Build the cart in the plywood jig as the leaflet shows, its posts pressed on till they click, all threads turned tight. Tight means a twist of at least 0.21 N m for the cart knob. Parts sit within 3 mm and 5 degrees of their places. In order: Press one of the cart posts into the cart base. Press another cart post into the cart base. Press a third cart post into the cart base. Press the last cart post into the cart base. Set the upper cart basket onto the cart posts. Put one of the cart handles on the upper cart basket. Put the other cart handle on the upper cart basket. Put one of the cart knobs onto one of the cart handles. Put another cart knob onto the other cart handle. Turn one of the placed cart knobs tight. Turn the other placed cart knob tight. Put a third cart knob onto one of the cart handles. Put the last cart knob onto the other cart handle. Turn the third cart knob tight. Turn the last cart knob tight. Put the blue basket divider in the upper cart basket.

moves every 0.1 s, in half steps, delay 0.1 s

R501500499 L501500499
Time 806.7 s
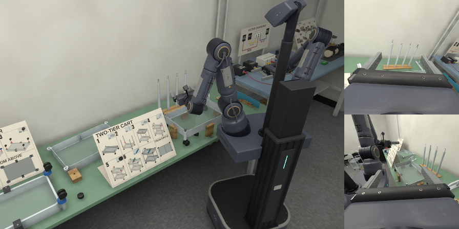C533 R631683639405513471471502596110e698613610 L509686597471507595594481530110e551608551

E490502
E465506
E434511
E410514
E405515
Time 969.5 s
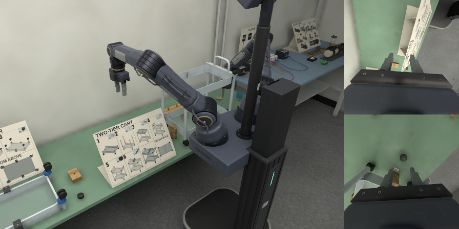C533 R593741671499600497595500469046e630622634 L428668557500600500569500428045e475602493

B511511500
hold
hold
hold
hold
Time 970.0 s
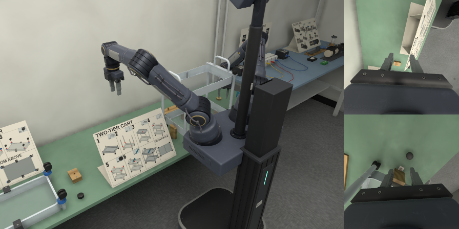C533 R589741671498600497595501469046e622622635 L423668558500600500569500428045e468601494

hold
hold
hold
R504506498 L497504490500498500500
R508516499500502500500 L490512480500496500500
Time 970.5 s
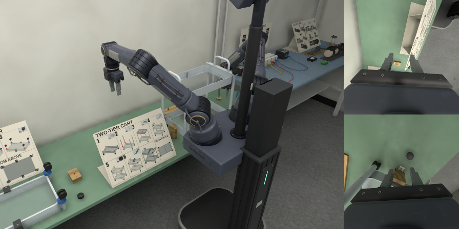C533 R588741672498600497595501469046e622622635 L423668558500600500569500428045e468602494

R514534498501504498500 L479526462500492500500
R521548498503506500500 L469536447500488500500
R526560499503506500500 L459544435500482500500
R528566499503506500500 L453548425500476500500
R525562496503506500500 L450550423500476500500
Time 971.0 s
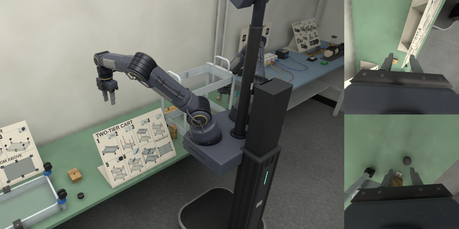C533 R594756672499600498593500464046e622631639 L413679543500600500579500439045e467604488

R522552497503506500500 L450552423500476500500
R518538499503504500500 L448552422502474501500
R510524500501502498500 L448552422502474501500
R504508498501502498500 L453552425500476500500
R501502498 L455558427499474502500
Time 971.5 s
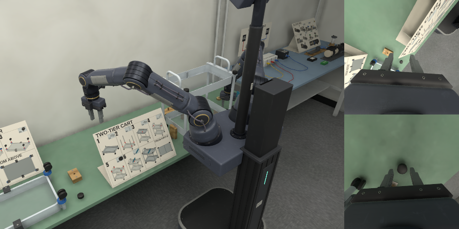C533 R597765671500600500592500461046e622638642 L399694523501600500591500459045e462611482

L463566433499474502500
L472574437500474500500
L478582439500472500500
L483584442499472502500
L485586444499472502500
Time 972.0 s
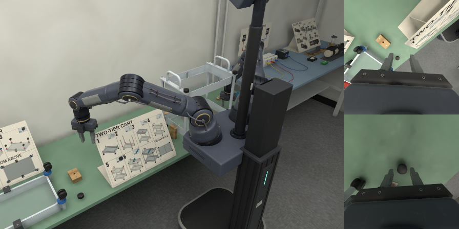C533 R597765671500600500592500461046e622638642 L391715506501600500599499484045e456622477

L483586445502472501500
L483586445502474501500
L485586446499474502500
L485586446499472502500
L485586444500472500500
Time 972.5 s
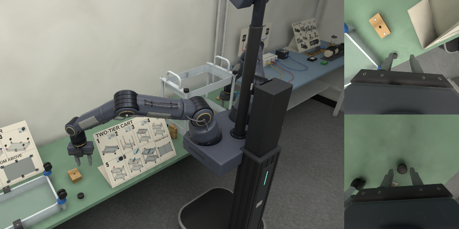C533 R597765671500600500592500461046e622638642 L386739491500600500600500510045e450638473

L485586444500472500500
L485584446499474502500
L486578452499476502500
L488566459500478503500
L493546470500484503500
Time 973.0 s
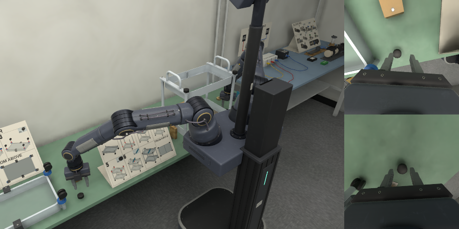C533 R597765671500600500592500461046e622638642 L382759478501600500595499532045e447655471

L497526480499492502500
L499510492500496500500
hold
hold
hold
hold
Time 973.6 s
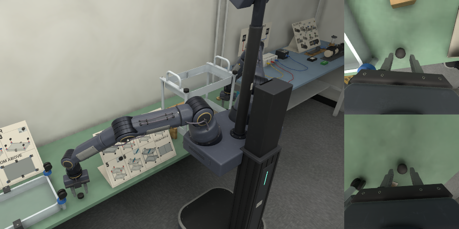C533 R597765671500600500592500461046e622638642 L381765475500600500593500537045e447663471

hold
hold
hold
hold
L502498501
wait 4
R503502500 L500500500
R503506500 L497502500
R503510500 L496504502
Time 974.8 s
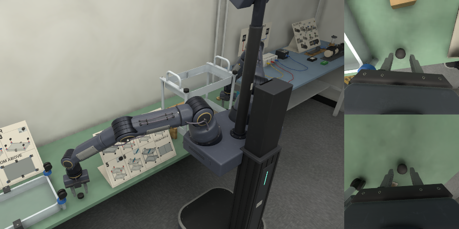C533 R598765671500600500592500461046e622638642 L381765475500600500593500537045e447664472

R501510498 L496504502499500502500
R503510500 L496506502
R503510500 L498508499
R501510498 L501508498
R502510497 L503508500
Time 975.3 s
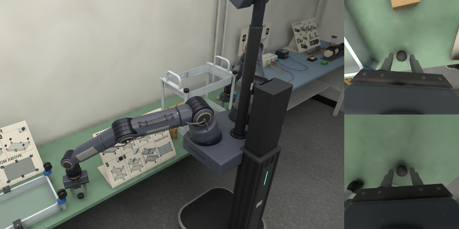C533 R598769671500600500592500461046e621641643 L380768475500600500593500537045e446667473

R503510500 L502508501
R503510500 L500508500
R503508500 L501508498
L501506498
L501504498
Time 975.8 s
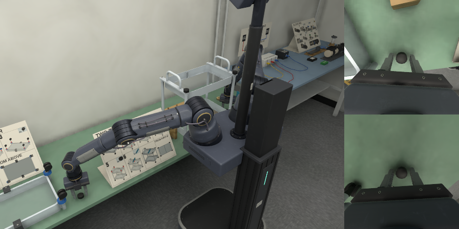C533 R598771671500600500592500461046e621643643 L380770476500600500593500537045e446669474

L501502498
hold
hold
hold
R501500498500500500460 L503498500501500498460
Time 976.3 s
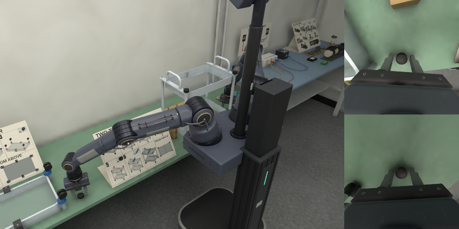C533 R598771671500600500592500461046e621643643 L380771476499600499593501537045e446670474

R501500498500500500460 L503498500501500498460
R500500500500500500460 L501498498500500500460
L500498500500500500461
hold
R501498498500500500469
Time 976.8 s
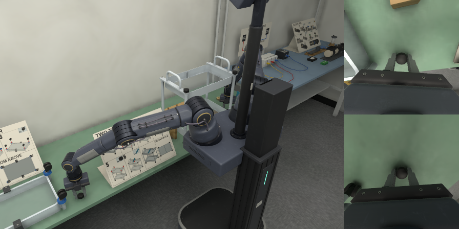C533 R598771671500600500592500461031e621643643 L380771476500600499593500537030e446670474

hold
hold
hold
L501498498
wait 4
R501494498 L501492498
R503486500 L503484500
R502472501502498501500 L504468501e500464500
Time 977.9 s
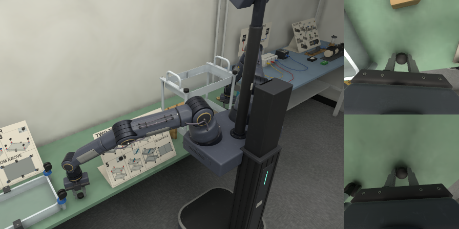C533 R598770671500600500592500461031e621642643 L380769476500600499593501538030e446668473

R505458504500496500500 L506456505500498500500
R511444508499490502500 L515442514500492500500
R519432514499484502500 L529428521501488498500
R526424522500476500500 L542418531500482500500
R530420527500468500500 L549414539500478500500
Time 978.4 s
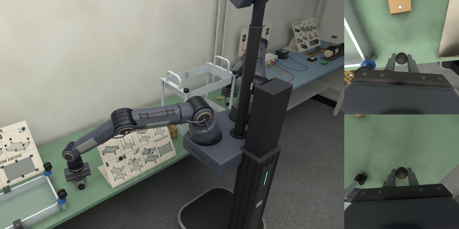C533 R601754674500600500596500472031e628631638 L385753480499600499589501546030e448648471

R530418530500466500500 L551414543501476498500
R524416528500466500500 L551414545501476498500
R508412523500466500500 L553414547501474498500
R491410516500468500500 L554414548501474498500
R474408508500470500500 L555422551501476498500
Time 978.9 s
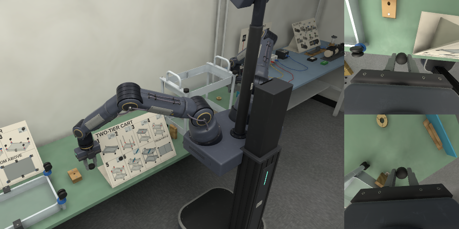C533 R605731681500600500600500504031e635620630 L399730492500600500576500565030e457622474

R464406505500472500500 L557430557501476498500
R460408503498472499500 L559440564500478500500
R459406502497472500500 L563444569500478500500
R459406502499472502500 L565448571501476498500
R460408500500472500500 L565452571501478498500
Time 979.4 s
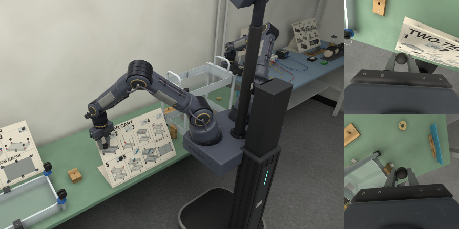C533 R594705682500600500595500530031e632610624 L415714510500600500560500580030e468604481

R463412503500472500500 L561454573500482500500
R466418505500470500500 L557454577500486500500
R475426507500468500500 L556456582501490498500
R482440507500468500500 L552460584
R481446506500464500500 L552458588500498500500
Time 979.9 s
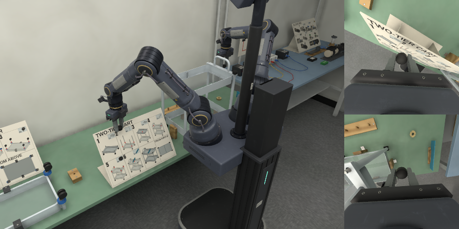C533 R585684684500600500582500557031e629606621 L431702532500600500550500586030e475596488

R479454502500464500500 L550460587500498500500
R466460492500466500500 L550460584
R455464484500466500500 L550460584501498498500
R445466477500464500500 L550460587
R443470475500464500500 L552462588500496500500
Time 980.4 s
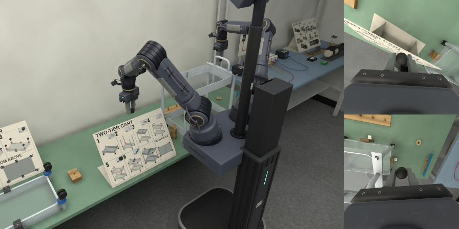C533 R575673682500600500559500581031e625605622 L444691556500600500549500587030e476594496

R448474476500468500500 L552464584
R454476478500474500500 L554464585500498500500
R469484485499482502500 L555466583501496498500
R481490488499488502500 L560468584501496498500
R492496494 L561468583500496500500
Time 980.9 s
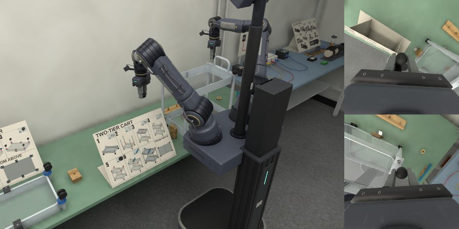C533 R564668677500600499540501592031e621605623 L459682580501600500546500589030e474595508

L560468584502496501500
R501498498 L560468584502496501500
L559468581500496500500
L558470580500496500500
L558470583503496500500
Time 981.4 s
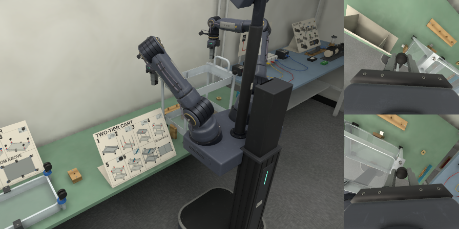C533 R564668677500600499539501592031e620605623 L475673604500600500542500591030e476599527

L552472574503496500500
L546474562
L532482541500498500500
L519490524
L507496510
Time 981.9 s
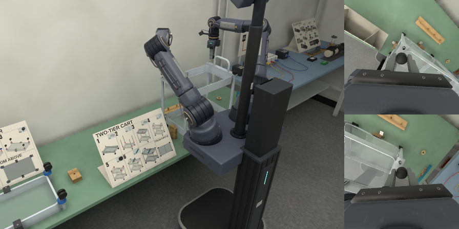C533 R564668677500600499539501592031e621605623 L486668619500600500540500592030e480602540

L502498501
hold
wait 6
R498498496 L498498493
hold
hold
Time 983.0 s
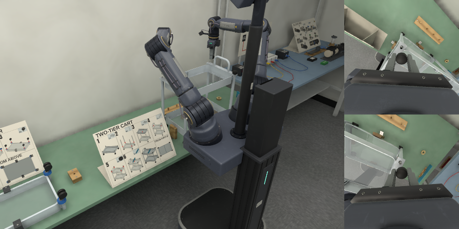C533 R564668677500600499539501592031e620605623 L486668619500600500540500592030e480602540

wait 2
R500500497 L498500499
R497502498 L497502498
R496504499501500498500 L496504499
R494506498 L493506500
R494506498 L493506500
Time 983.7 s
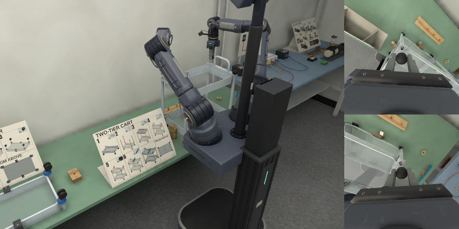C533 R563669677500600500539500592031e620605623 L485669619500600500540500592030e480602541

R494506498 L494506498502498501500
R493506500 L494506498
R491506498 L494506498
R492506497 L494506501
R494506498 L494506501
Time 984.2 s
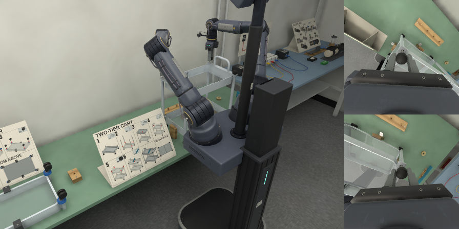C533 R561671678500600500539500592031e619606625 L483671619500600501539499592030e479603541

R497508498 L494506498
R497508498 L494506498
R500508497 L496508499
R500508497 L498508499
R500510497 L500508497
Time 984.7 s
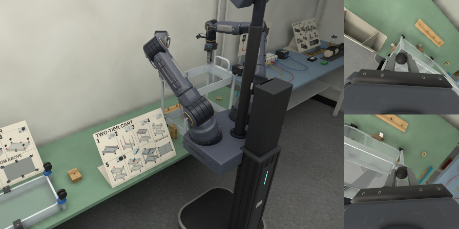C533 R560674678500600500539500592031e618607626 L481673620500600501539499592030e478604542

R500506497 L501508496
L501506496
L501504496
hold
hold
R502502497501530498500 L501504496498542499500
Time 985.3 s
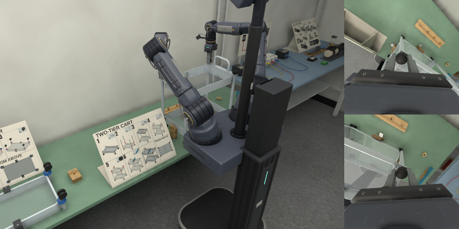C533 R560675678500600500539500592031e618608626 L481675620500600501539499592030e478605542

R502502497501562498500 L501504496498584499500
R501502496500576500500 L501504496498598499500
R501502496500578500500 L501504496500602500500
R501502496501578498500 L501504496500602500500
R502502497501580498500 L501504496498602499500
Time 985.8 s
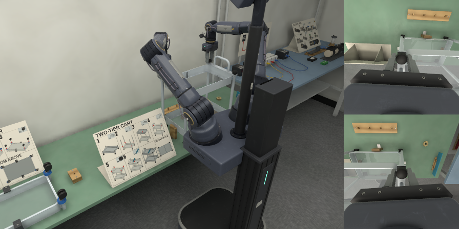C533 R560675678500600500584500555031e616605624 L481675620500600501592500539030e473609542

R502502497500578500500 L501504496498600499500
R501502496498578499500 L501504496500602500500
R501502496498578499500 L499504494500602500500
R501502496500576500500 L498504496500600500500
R501502496500576500500 L498504496499600502500
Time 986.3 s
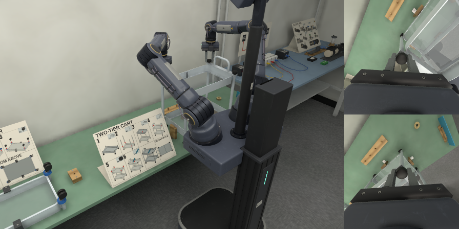C533 R560675678500600500599500486031e614603622 L482675620501600501586500448030e469613542

R501502496498578499500 L498504496499602502500
R501502496498578499500 L498502496500602500500
R498502496500580500500 L498502496500602500500
R498502496500578500500 L497504498500600500500
R498502496498578499500 L497504498500602500500
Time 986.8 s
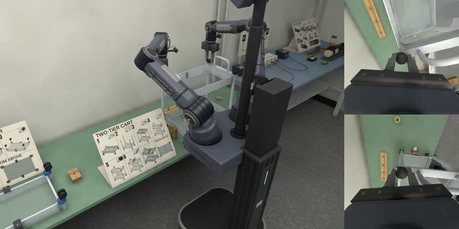C533 R560675678500600500565500424031e611601620 L482675620500600500509500400030e466618543

R498502496498578499500 L497504498500604500500
R498502496500578500500 L497502498500600500500
R498502496500580500500 L498502499500602500500
R498502496499578502500 L497502500500602500500
R497502498499578502500 L497502500500602500500
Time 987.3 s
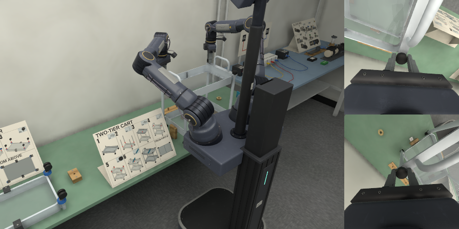C533 R560675678500600500498500400031e609599618 L482675620500600500425500434030e463623544

R497502498500574500512 L497502500500596500512
R498502499500546500500 L500502500500560500500
R500502497499520502500 L500502500500526500500
R500502497
hold
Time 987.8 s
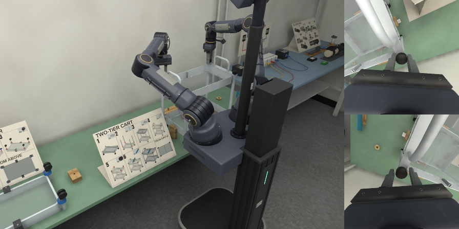C533 R560676678499600500456499410043e607598618 L482675620500600500401500485030e462625544

hold
hold
hold
hold
hold
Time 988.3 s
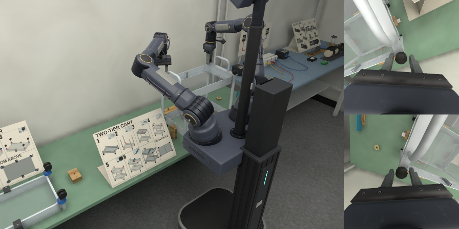C533 R560676678499600500456499410043e607598617 L481675620500600500401500485042e462625544

hold
hold
R500498497500454500500 L500500497500454500500
R500498497500410500500 L500500497500408503500
R501500498501394498500 L501498498500394503500
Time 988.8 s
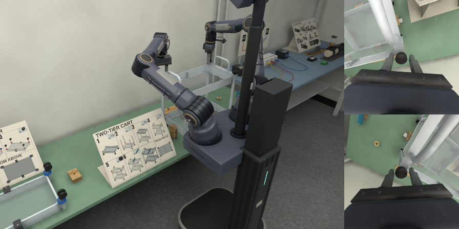C533 R560675678499600499478499403043e608598618 L481676620500600499407500462042e462624544

R501500498501390498500 L502498497500392500500
R501498498500392500500 L500498497501392498500
R501498498500394500500 L500498497502392501500
R502498497500392500500 L501498498500390500500
R502498497500392500500 L501500498500392500500
